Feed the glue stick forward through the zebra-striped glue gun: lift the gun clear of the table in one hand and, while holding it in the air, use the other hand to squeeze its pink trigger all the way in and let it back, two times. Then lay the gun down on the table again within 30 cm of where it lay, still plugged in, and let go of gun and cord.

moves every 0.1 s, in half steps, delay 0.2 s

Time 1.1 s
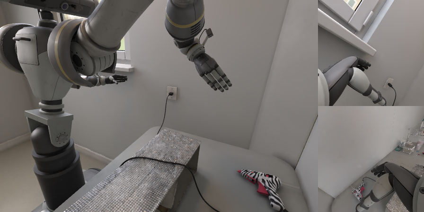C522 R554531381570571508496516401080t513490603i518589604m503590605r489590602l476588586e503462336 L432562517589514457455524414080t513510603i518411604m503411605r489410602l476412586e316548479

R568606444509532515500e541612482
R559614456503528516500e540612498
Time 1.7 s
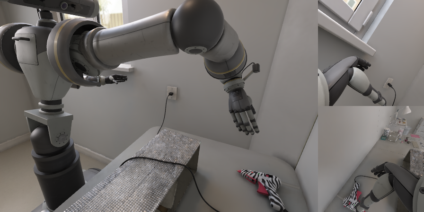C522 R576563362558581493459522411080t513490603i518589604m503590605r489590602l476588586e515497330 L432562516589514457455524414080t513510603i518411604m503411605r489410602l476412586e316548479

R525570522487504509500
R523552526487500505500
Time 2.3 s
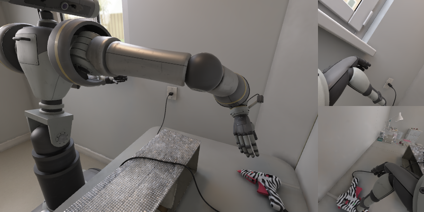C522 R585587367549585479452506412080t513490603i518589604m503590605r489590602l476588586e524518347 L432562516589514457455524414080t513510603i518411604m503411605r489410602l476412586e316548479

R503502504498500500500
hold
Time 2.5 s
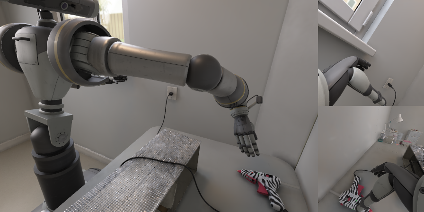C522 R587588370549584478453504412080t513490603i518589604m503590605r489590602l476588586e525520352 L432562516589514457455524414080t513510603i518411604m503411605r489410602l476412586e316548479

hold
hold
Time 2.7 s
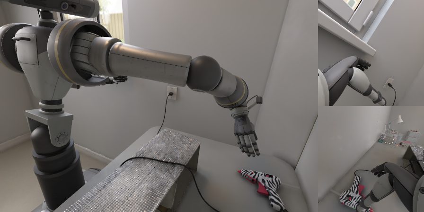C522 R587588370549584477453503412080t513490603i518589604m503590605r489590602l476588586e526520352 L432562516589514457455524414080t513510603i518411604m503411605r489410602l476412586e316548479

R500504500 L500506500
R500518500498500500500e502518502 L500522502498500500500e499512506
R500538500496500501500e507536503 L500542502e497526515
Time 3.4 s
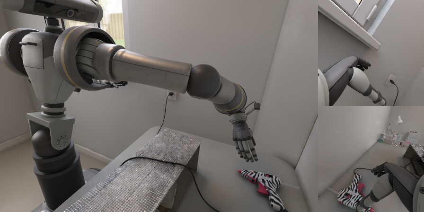C522 R587596370548584475453501412080t513490603i518589604m503590605r489590602l476588586e527527353 L432571517589514457455521413080t513510603i518411604m503411605r489410602l476412586e315553481

R500534502502500500500e508518500 L500530500502500498500e493536514
R500522502e508506500 L500516498504500497500e489530514
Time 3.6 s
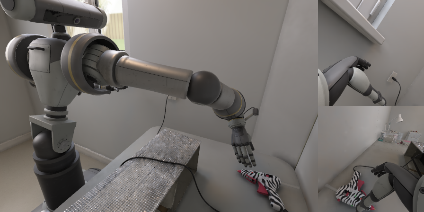C522 R587601370548584475453501412080t513490603i518589604m503590605r489590602l476588586e527531354 L432576517589514457455521413080t513510603i518411604m503411605r489410602l476412586e315558483

R500504500504500497500 L500496498e490514510
hold
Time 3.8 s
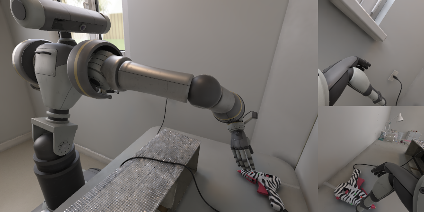C522 R587605370548584475453501412080t513490603i518589604m503590605r489590602l476588586e528533354 L432580517589514457455522413080t513510603i518411604m503411605r489410602l476412586e314562484

R502496498 L498494498
L499504496500500500500
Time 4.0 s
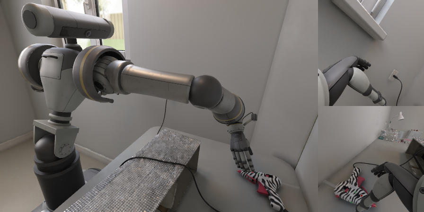C522 R587606371549584476453502412080t513490603i518589604m503590605r489590602l476588586e529532354 L432580517589514457455523414080t513510603i518411604m503411605r489410602l476412586e313564486

R500504502
R500504502t500502501i500498501m500498500r500498500l500499501
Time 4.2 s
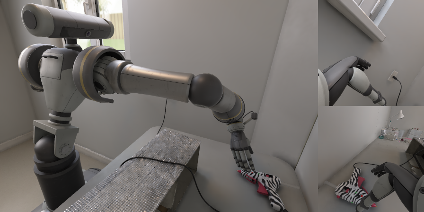C522 R587605370550584477453503412080t513490603i518589604m503590605r489590602l476588586e529532353 L432579516589514458455524414080t513510603i518411604m503411605r489410602l476412586e313563486

R502510500498502502500t500505501i500495501m500495500r500495500l500497502
R504524501497506505500t500504501 L500500500
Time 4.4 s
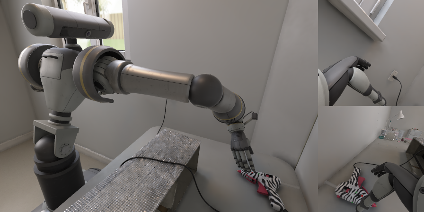C522 R587605370549584477453503412080t513490603i518589604m503590605r489590602l476588586e529532353 L432580516589514458455524414080t513510603i518411604m503411605r489410602l476412586e313564485

R509544504495508507500t500504500i500495500m500495500r500495500l500497502
R515556503494510509500t500504500i500496500m500495500r500495500l500497502e501572535
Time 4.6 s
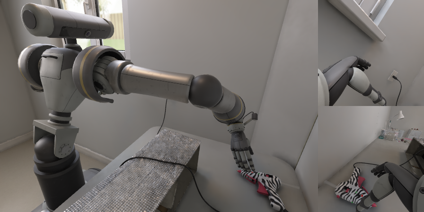C522 R587606370549584476453503412080t513492604i518587605m503588605r490588602l476587586e529533354 L432579516589514458455524414080t513510603i518411604m503411605r489410602l476412586e313564485

R516560499493510507500t500510502i500496501m500498500l500497502e500574541
R513560493495508505500t500502500i500499500m500499500r500499500l500499500
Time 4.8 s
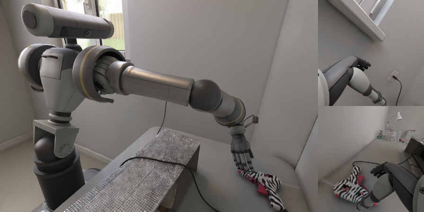C522 R588610371546585473450500413077t513494604i518583605m503585605r490585602l476585588e530538357 L432579516589514458455524414080t513510603i518411604m503411605r489410602l476412586e313564486

R512546498m500499500r500499500l500499500
R507536496
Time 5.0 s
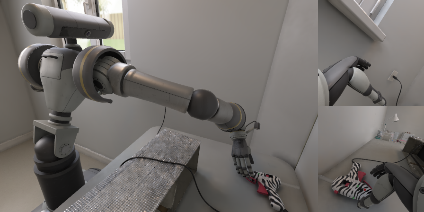C522 R590617370541586469447496416071t513498605i518581605m503582605r490581602l476582589e530546361 L432579516589514458455524414080t513510603i518411604m503411605r489410602l476412586e313564486

R506522497l501498501
R504512499
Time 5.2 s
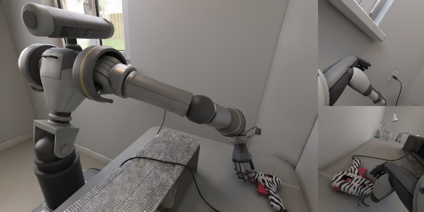C522 R591622370540586468445495416069t513499605i518580606m503582605r490581602l476582589e530551365 L432580516589514458455524414080t513510603i518411604m503411605r489410602l476412586e313564486

Rr499500500
Rl500500501
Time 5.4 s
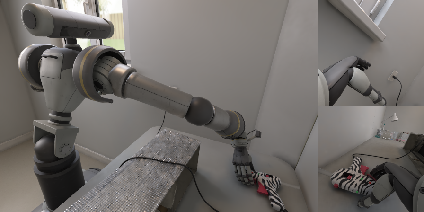C522 R591625370540586468445495416070t513498604i518581605m503581605r490581602l476581589e529553366 L432579516589514458455524414080t513510603i518411604m503411605r489410602l476412586e313564486

Rl500501500
Rr498499501
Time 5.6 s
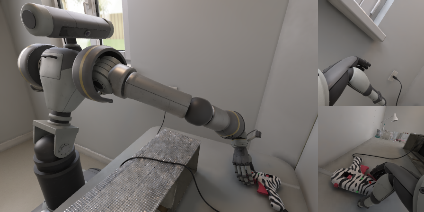C522 R592625370540586468445494416070t513498604i518581605m503581605r491582602l477580590e529553367 L432579516589514458455524414080t513510603i518411604m503411605r489410602l476412586e313564485

Rt500503500i500498500m500498500r499496501l500499501
Rt500506500i500495500m500495500r499493501l500496502
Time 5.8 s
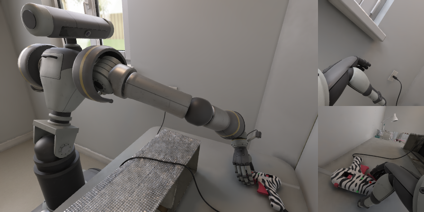C522 R592625370540586468445494416070t513498604i518581605m503581605r491582601l477581590e529553367 L432580516589514458455524414080t513510603i518411604m503411605r489410602l476412586e313564486

Ri500495500m500495500
Rt500506500i500495500m500495500l500497501
Rt500506500i500495500m500495500l500495501
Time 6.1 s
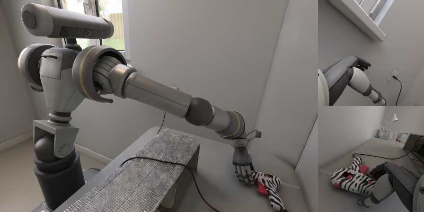C522 R591625370540586468445494417063t513502604i518577605m503578605r491581601l477578590e529553367 L432580516589514458455524414080t513510603i518411604m503411605r489410602l476412586e313564486

Rt500506500i500495500m500495500r499493501l500495500
Rt500505500i500495500m500495500l499497500
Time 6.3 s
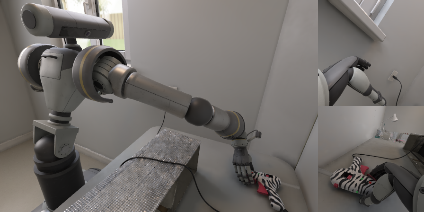C522 R591625369540586468445494417058t513504604i518575605m503575605r491581601l477575592e529553367 L432580516589514458455524414080t513510603i518411604m503411605r489410602l476412586e313564486

Rt500505500i500495500m500495500l499500499
Rt500505500i500495500m500495500l499502498
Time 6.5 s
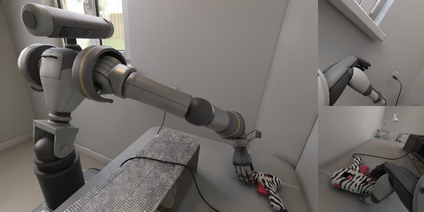C522 R591625369540586468445494416051t513508604i518571605m503572605r491580601l478569593e529553367 L432579516589514458455524414080t513510603i518411604m503411605r489410602l476412586e313564486

Rt500499500i500495500m500495500
Ri500499500m500495500r499498501
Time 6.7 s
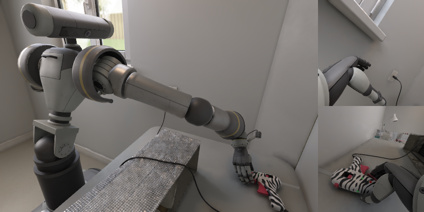C522 R591625369540586468445494416046t513510604i518569605m504569605r491580601l478568593e529553367 L432579516589514458455524414080t513510603i518411604m503411605r489410602l476412586e313564486

Rm500495500l500499499
Ri500501500m500495500l500495500
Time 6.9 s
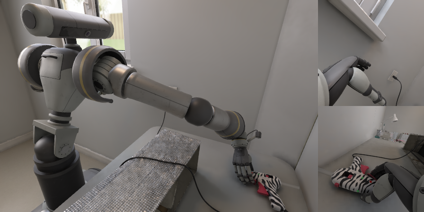C522 R591625369540586468445494416044t513510604i517567605m504566605r491580601l477570592e529553367 L432579516589514458455524414080t513510603i518411604m503411605r489410602l476412586e313564486

Rm500495500r499499501l500494500
R502506500m500495500l500494500
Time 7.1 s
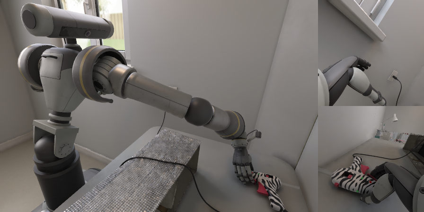C522 R591625370540586468445494416044t513509604i517567605m504563605r491581602l477569591e529553367 L432580516589514458455524414080t513510603i518411604m503411605r489410602l476412586e313564486

Rt500508500i500496500m500499500l500495500
Rt500509499m500499499
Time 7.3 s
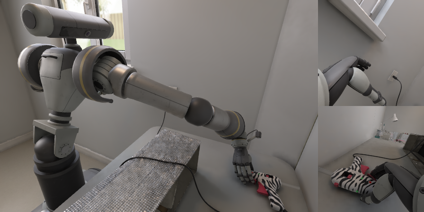C522 R591625370540586468445494416043t513508604i517568605m504561605r491581602l477565592e529553367 L432580516589514458455524414080t513510603i518411604m503411605r489410602l476412586e313564486

Rt500510499i500495499l500497500
Ri500496500m500496499r499498500
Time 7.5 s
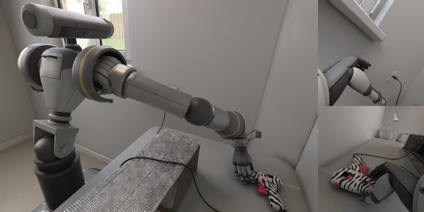C522 R591625370540586468445494417041t513510604i517566605m504561606r491581602l477562592e529553367 L432580516589514458455524414080t513510603i518411604m503411605r489410602l476412586e313564486

Rt500509499i500494499m500495499r499497501l500498500
Rt500510499m500494499
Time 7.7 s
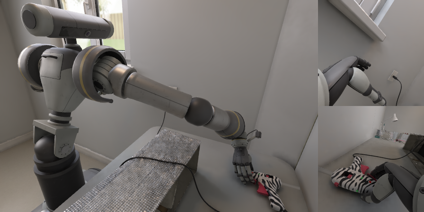C522 R591625370540586468445494417039t513511604i517566605m504562605r491581602l477560592e529553367 L432580516589514458455524414080t513510603i518411604m503411605r489410602l476412586e313564486

Rt500511499i500494499r499496501
Rt501513499
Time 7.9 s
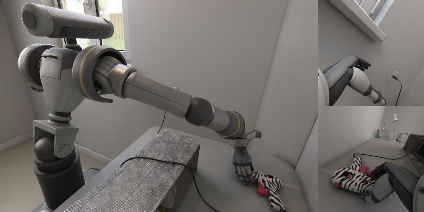C522 R591625370540586468445494417039t513511604i517565605m504561605r491581602l477560592e529553367 L432580516589514458455524414080t513510603i518411604m503411605r489410602l476412586e313564486

Rt501514498i500493499
Rt501515498m500494498
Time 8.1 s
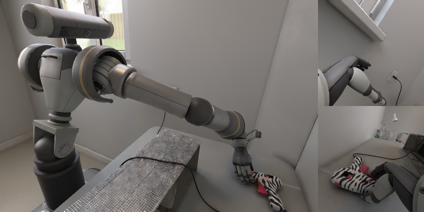C522 R591625370540586468445494417039t513511604i517565605m504561605r491581602l477559592e529553367 L432580516589514458455524414080t513510603i518411604m503411605r489410602l476412586e313564486

Rt500516497i500492499
R502506500502498500500t500518497m500493498 L502500500
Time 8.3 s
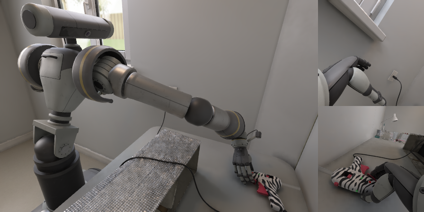C522 R591625369540586468445494417038t513511604i517565605m504561605r491580602l477559592e529553366 L432579516589514458455524414080t513510603i518411604m503411605r489410602l476412586e313564486

R504500499508496500500 L505498495
R506490497516492501500t500520497i500490499m500492498r499496501 L512496489500502502500
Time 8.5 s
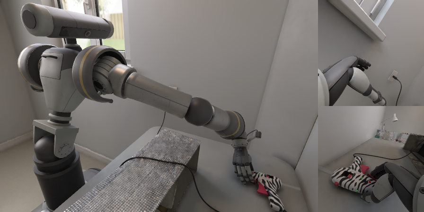C522 R591625369540586468445494417038t513512604i517564605m504561605r491580602l477559592e529553366 L432579516589514458455524414080t513510603i518411604m503411605r489410602l476412586e313564486

R505476495525488503500 L520498480498504502500
R501462496530484506500t502522495i500490498m500491497 L529500472497506505500
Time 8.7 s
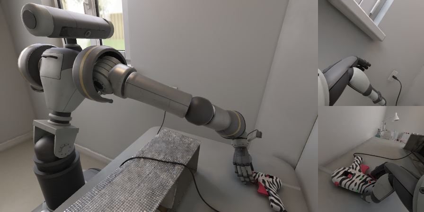C522 R592624369540587472447497415038t513512604i517564605m504561605r490579602l477559592e529552365 L432579516589514457455524414080t513510603i518411604m503411605r489410602l476412586e313564485

R498456498533482510500t502523495i500490498r500498500 L542500463495506505500
R494454501533484512500t503524494i500489498m500490497 L552500455495508507500
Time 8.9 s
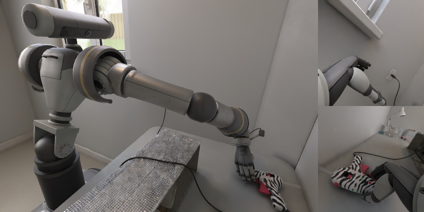C522 R592623369540589479450502414037t512512605i517563605m504561605r490577603l477559592e530547361 L434579514589515456454523414080t513510603i518411604m503411605r489410602l476412586e314564486

R492456502533484512500t502525494r500498500 L564502444494510509500
R492456500535484511500t502526493i500488497m500489497r500498500 L573502435492512510500
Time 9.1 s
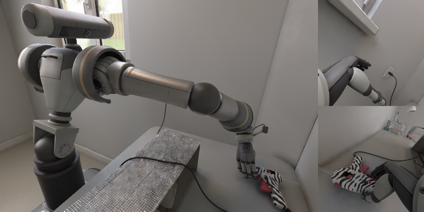C522 R592617370537593496456513411037t512512605i517563605m503561605r490576603l477559592e529538356 L440579509587516453451520415080t513510603i518411604m503411605r489410602l476412586e316566487

R490456502535484511500t502527493i501487497r500497500 L580502429492512512500
R488456502533482510500t502528492 L582502429492512512500
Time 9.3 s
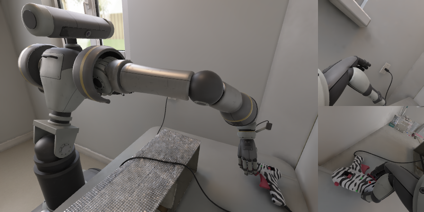C522 R591612370533594510461523411037t513513605i517563605m503562605r490575603l477559592e528529352 L447579502584518449447516417080t513510603i518411604m503411605r489410602l476412586e320568490

R485456507533482510500t502529492i501486498m500488497r500497499 L582502429492512512500
R480454510533484512500t502530491i500486497r500496499 L581500427492514512500
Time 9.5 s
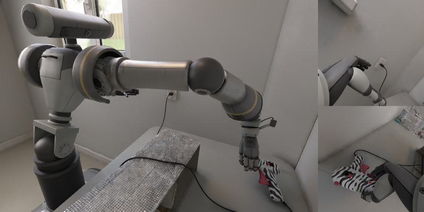C522 R589608371528593524465533412037t513513605i517563605m503562605r490573603l477559592e527521350 L456579494581520445442511419080t513510603i518411604m503411605r489410602l476412586e327571492

R470448514531486512500t502531491i500485497m500487496r500496499 L583500426492514512500
R463442520529486511500t502532490i500484496r500495500 L584500428492512512500e597518516
